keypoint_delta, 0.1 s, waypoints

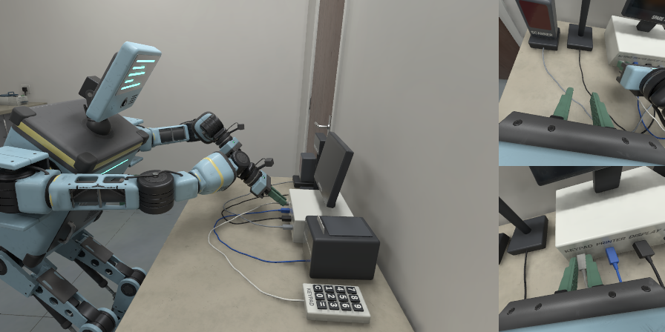R 128 459 970, 78 62 -6, -6 -1 -100, 16. L 3 389 1129, 68 71 -15, -21 0 -98, 33. Base. Camera 506, 1 33 95, 100 -3 0

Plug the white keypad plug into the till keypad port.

R498502498501498489503499520 L503501500499501501499501501 B501500500
